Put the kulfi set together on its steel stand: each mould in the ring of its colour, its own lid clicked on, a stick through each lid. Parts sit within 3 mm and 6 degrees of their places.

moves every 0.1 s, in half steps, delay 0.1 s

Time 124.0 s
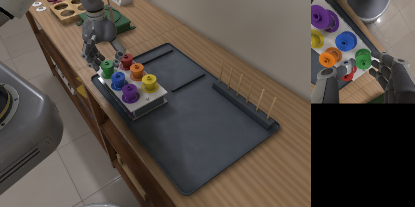C546 R442640443499600499402499518044t500467676i530531678m500534678r470530678e481503382

R500510500500500500500
hold
hold
hold
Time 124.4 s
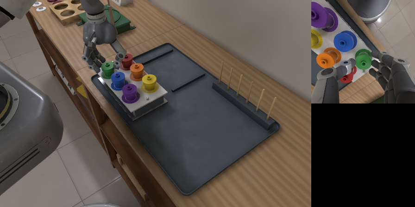C546 R442642444499600499402499518044t500467676i530531678m500534678r470530678e481505383

Rt500502500m500497500
Rt500501500m500499500
Rt500498500i500502500m500502500r500502500
Rt500497500i500503500m500503500r500503500
Rt500495500i500505500m500504500r500505500
Rt500494500i500506500m500505500r500506500
Rm500502500r500505500
Rt500497500m500500499
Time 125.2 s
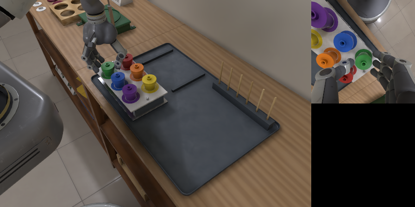C546 R442642444499600499402499518053t500462676i530535678m500538678r470534678e481505383

Rm500499500r500502500
hold
R500490500
R500470500
R500468497
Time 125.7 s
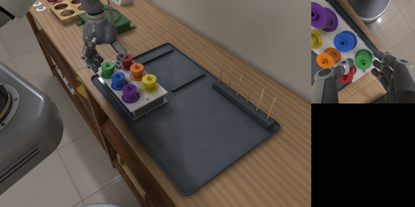C546 R442641444499600499402499518055t500460676i530538678m500539678r470538678e481504383

R500484497
hold
hold
hold
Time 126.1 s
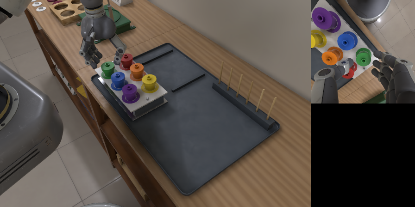C546 R442637443499600499402500518055t500460676i530538678m500538678r470538678e481501381

R500494500502500504500t500509500i500492500m500491500r500492500
R499490502502500507500t500512500i500488500m500488500r500488500
Rt500512500i500488500m500488500r500488500
R501498498500500503500i500493500m500493500r500493500
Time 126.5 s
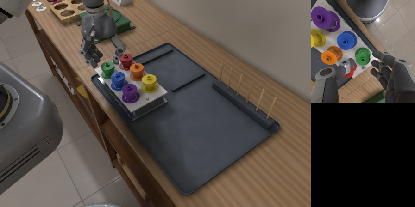C546 R442636444497600500402497518044t500465676i530532678m500532678r470532678e482501380

R498500499t500510497i500495499m500495499r500496499
Rt500503500i500497500m500497500r500497500
Rt500508498i500496499m500495499r500496499
Rt500520493i500489497m500488497r500489497
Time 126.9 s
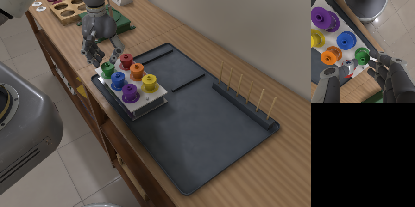C546 R442636443495600500402495518026t500475675i530524678m500525678r470525677e483501379

Rt500503500i500499500m500498500r500499500
Rt500513495i500492498m500492498r500493498
Rt500490504i500504502m500504502r500503502
hold
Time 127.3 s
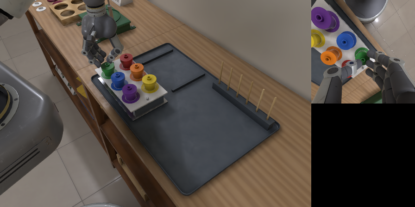C546 R442636443495600500402496518010t500485673i530519677m500518677r470519676e483501379

R500502500
R500514500r500502501
R500528497
R500532500
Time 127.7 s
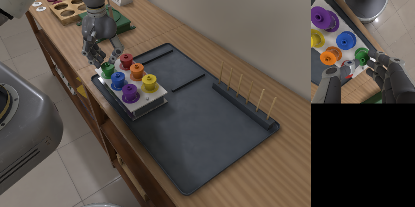C546 R442637443495600500402496518020t500477676i530521678m500521678r470521678e483502380

R500526500e503522508
R501524498
R500520500m500501501
R500496500
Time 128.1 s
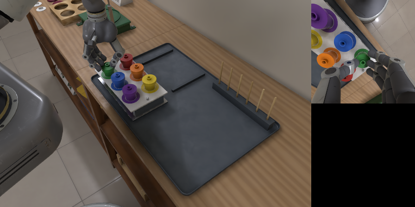C546 R442640443496600501402496518021t500476675i530521678m500521677r470521678e483504381

R504472501m500501502
R525466520m500501501
R551476536
R562492544m500499499e518520495
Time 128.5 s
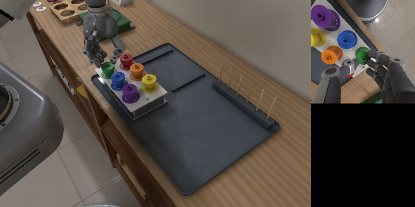C546 R444635445496600500402496518023t500476676i530521678m500522679r470521678e483502379

R561500543e517524499
R545504531e510522504
R528508519
R513508509
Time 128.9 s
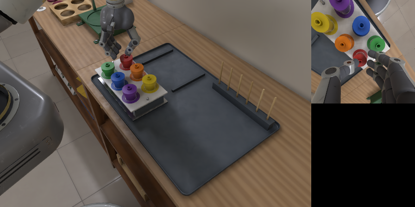C546 R457635453495600500402495518022t500476676i530521678m500521678r470521678e486507379

hold
hold
hold
hold
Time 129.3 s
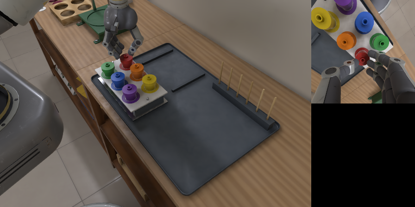C546 R458636455495600500402495518022t500476676i530521678m500521678r470521678e487508379

hold
hold
R500514500
R500528503
R499534502
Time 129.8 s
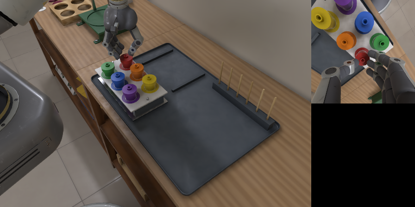C546 R458637455496600500402496518022t500476676i530521678m500521678r470521678e487508379

R500528500
R500524497
R500520500m500500501
R500496500m500502501r500499500
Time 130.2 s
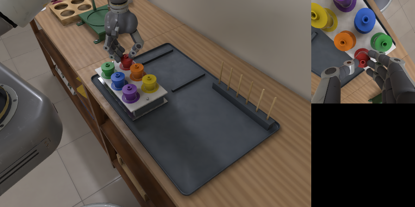C546 R458640455496600501402496518022t500476675i530521678m500522677r470521678e486510381

R502472494t500505499i500497499m500499500r500496499
R519466472t500511496i500494498m500496499r500494498
R536474447t500499500i500501500m500499500r500501500e526470449
R544490438t500497501i500502501e532480445
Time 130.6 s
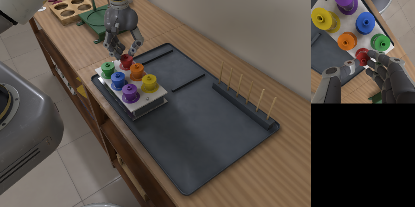C546 R460635453496600500402496518018t500480675i530519677m500521677r470518677e487506377

R543500442m500502501
R531506455
R518508470
R510506485
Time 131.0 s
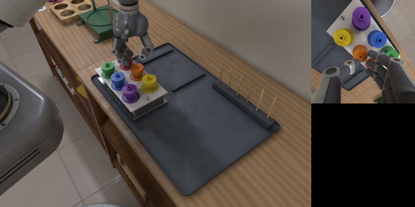C546 R468635440495600501402495518021t500477675i530521678m500521678r470521678e493502367

hold
hold
hold
hold
hold
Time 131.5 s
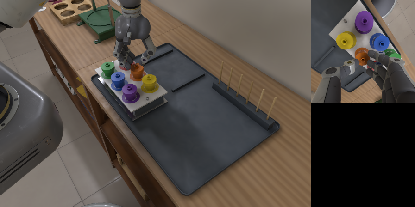C546 R470635438495600500402495518021t500477675i530521678m500521678r470521678e493502366

hold
R499516502
R497530503
R497532503
R500528500
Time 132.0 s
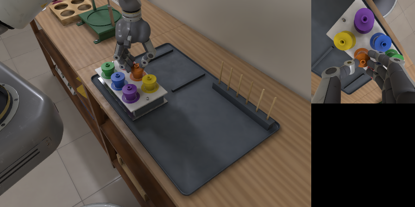C546 R470639439495600500402495518021t500477675i530521678m500521678r470521678e493504367

R500526497
R500520497t500499501
R498496499i500499500m500502502
R495472496t500505499i500496499m500499500r500497499e500482484
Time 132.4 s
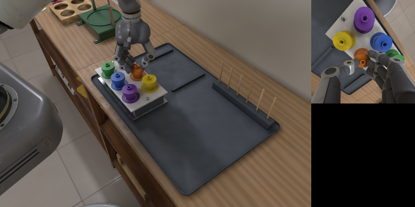C546 R469640439496600501402496518021t500477675i530521678m500521677r470521678e493505368

R475466480t500511496i500494498m500496499r500494498e497474482
R449476461t500499500i500501500m500499500r500501500
R439490457t500497501
R442498460t500494502
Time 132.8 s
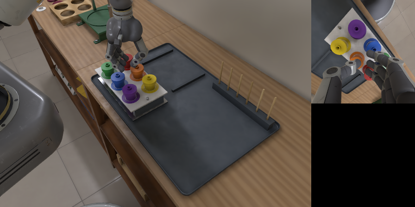C546 R464634434496600501402496518014t500482674i530517677m500520677r470518677e492499365

R457506467
R472510478
R486506488i500501500
hold
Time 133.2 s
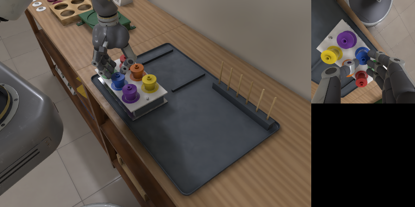C546 R453635427496600501402496518021t500477675i530521678m500521678r470521678e489495366

R500500500
hold
hold
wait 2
R499514502
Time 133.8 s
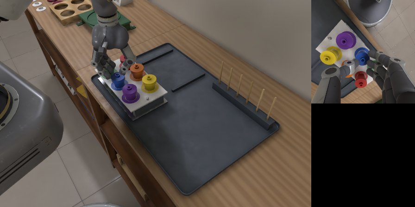C546 R453635427496600500402496518021t500477675i530522678m500521678r470521678e489495366

R500530503e507524514
R500534503e507526514
R500528500e504520511
R498526499t500499501
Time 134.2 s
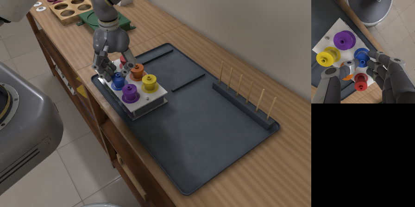C546 R453639427496600500402496518021t500477675i530522678m500521678r470521678e490498368

R500522500t500501501i500498500m500498500r500499500
R500500500t500508498i500494498m500494499r500495499
R503476497t500515495i500491497m500490497r500491497
R518468473t500497502i500502501m500501501r500501501
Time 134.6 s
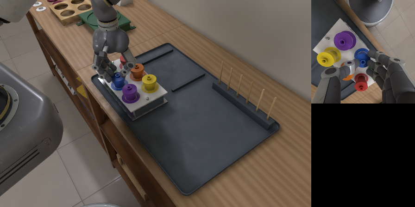C546 R453639427497600500402497518018t500479674i530520678m500521678r470520678e489498368

R536474447t500493503r500504501
R543488436i500506502m500506502e520476441
R541498441e519484445
R531508455e513492464
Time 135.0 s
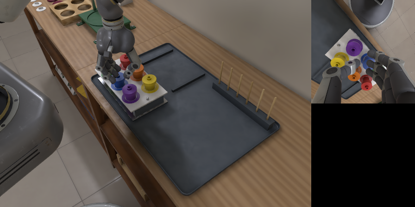C546 R459634418496600501402496518019t500479675i530521678m500521678r470521678e491492357

R521510470e509498481
R512506486e504500493
Re501500498
hold
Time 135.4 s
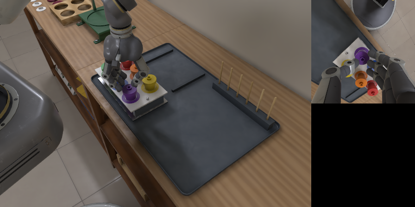C546 R465635411495600501402495518021t500477676i530521678m500521678r470521678e494491352

hold
hold
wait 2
R498516499
R498530499
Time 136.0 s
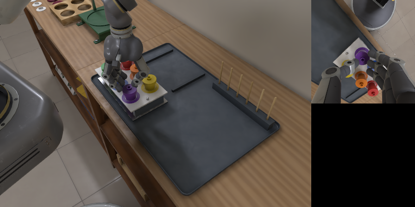C546 R465636411496600500402496518022t500477676i530521678m500522678r470521678e494491352

R500532500
R500528500
R498526499
R499522502t500497502
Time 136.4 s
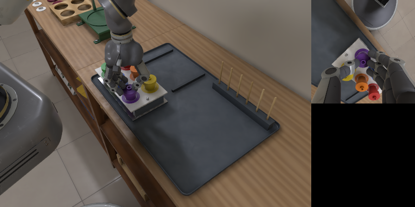C546 R465639410497600501402497518020t500479674i530521678m500522677r470521678e494493355

R499498502
R503474503t500499501i500498499r500498499
R524468518t500499501i500500499r500500501e507494474
R549476535i500501500r500500501e514510481
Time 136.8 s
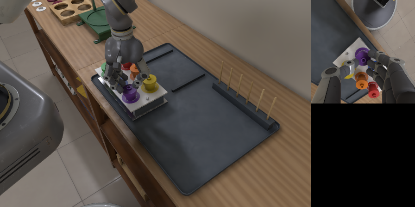C546 R466636411496600500402496518022t500477676i530521678m500522678r470521678e493491353

R562492544e518520492
R561500543i500501501e516524500
R543506530r500500499e512522505
R527508518e508516507
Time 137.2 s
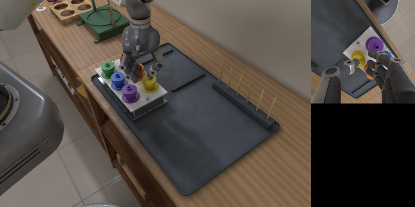C546 R478634420495600500402495518022t500476676i530522678m500522678r470521679e496495351

R512506511e503508505
R505502504
hold
hold
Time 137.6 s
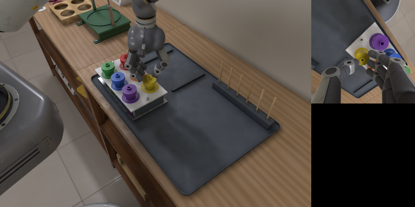C546 R481636422495600500402495518022t500476676i530522678m500522678r470521678e498498352

R500500500
hold
hold
R500514500
R502530501
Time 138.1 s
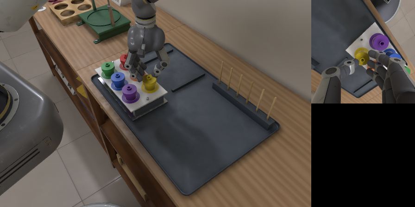C546 R481636422496600500402496518022t500476676i530522678m500522678r470521678e497498352

R502534501
R502526501
R500524497
R501520498
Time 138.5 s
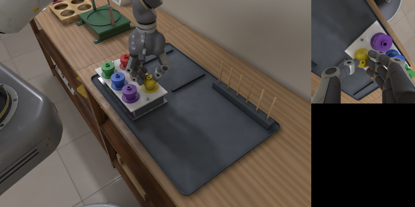C546 R481640422496600501402496518023t500476676i530522678m500522677r470521678e498500354

R500508500
R500494500m500499502
R500482500
R500474500
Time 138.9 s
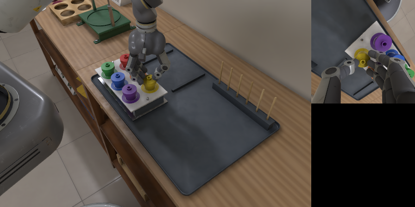C546 R481639422496600500402496518023t500476676i530522678m500522678r470521678e498500354

R498480499m500500499
Rm500500499
hold
hold
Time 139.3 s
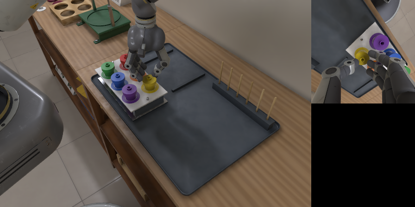C546 R481635422495600500402496518022t500476676i530522678m500521678r470521678e497497352

hold
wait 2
R524488503t500503499i500498499m500499500r500499500
R550478504500506500500t500515495i500492497m500493498r500494498e510500474
R560478505503528500500t500504499i500497499m500498500r500499500e512500468
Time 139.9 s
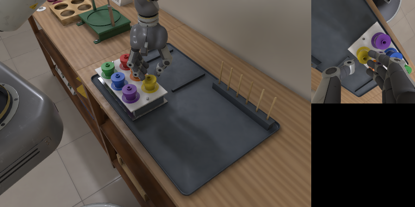C546 R485634422496600500402496519021t500477676i530521678m500521678r470521678e497497352

R560486505506550502500t500515495i500492498m500492498r500493498
R559488506506562502500t500495502i500501501m500501501r500500501
R557490505506564502500
R557490505506562502500i500503502
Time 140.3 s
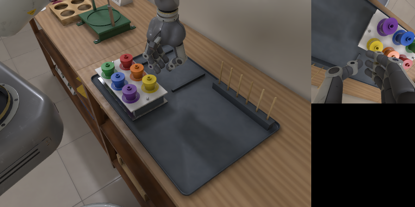C546 R496631423495600505413493549005t500487673i530515676m500516677r470516677e499497345

R561492503506562502500
R560494505506562502500
R559492506506562502500e504500490
R557492505504562501500e502500491
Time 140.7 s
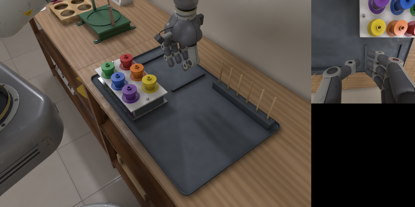C546 R511629425497599512452488587015t500480675i530518678m500518678r470518678e500496342

R558492503504562501500
R560492505507562501500
R559492506507562501500
R557494505506562502500
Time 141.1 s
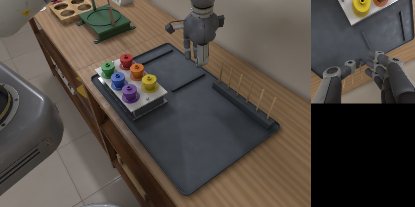C546 R523627426502599515492485598016t500480675i530518678m500518678r470518678e500496341

R559494506506560502500
R559494506504558501500
R560496505504552501500e502510513
R554506505503530500500
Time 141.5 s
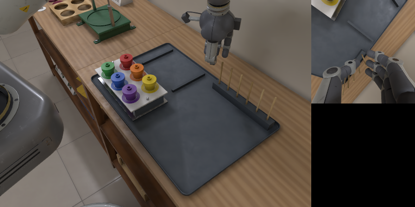C546 R538625427509598517542481589016t500480675i530518678m500518678r470518678e499496344

R543516503
R524510503
hold
hold
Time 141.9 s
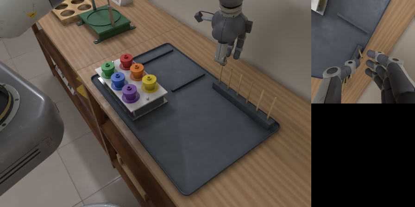C546 R546628427510598517550481585016t500480675i530518678m500518678r470518678e502501345

hold
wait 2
R500500500
hold
R500500500500502500500
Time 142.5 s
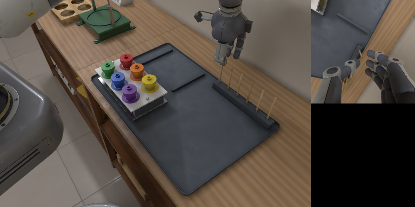C546 R546627427510598517549480585016t500480675i530518678m500518678r470518678e501501345

hold
hold
hold
R495518503
